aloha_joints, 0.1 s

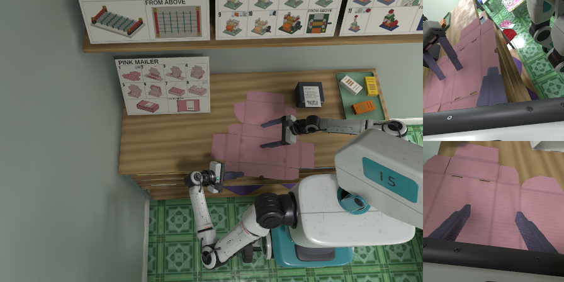R joints 73 12 -105 81 -92 26 -17, 461 158 826, 9 70 -71, 99 -14 0, 98. L joints -34 32 32 113 -81 90 -122, 265 286 850, 20 -81 -56, -87 12 -49, 0. Torso joints 390. Base. Camera -82 432 2203, 36 -1 -93, -3 -100 0
[-0.587, 0.566, 0.564, 1.964, -1.421, 1.576, -2.130, 0.00, 1.266, 0.208, -1.825, 1.418, -1.607, 0.460, -0.301, 0.76, 0.390, 0.000, 0.000, 0.000]

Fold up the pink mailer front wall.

[-0.634, 0.455, 0.514, 1.959, -1.437, 1.542, -2.306, 0.00, 1.210, 0.189, -1.820, 1.353, -1.579, 0.438, -0.380, 0.76, 0.390, 0.000, 0.000, 0.000]
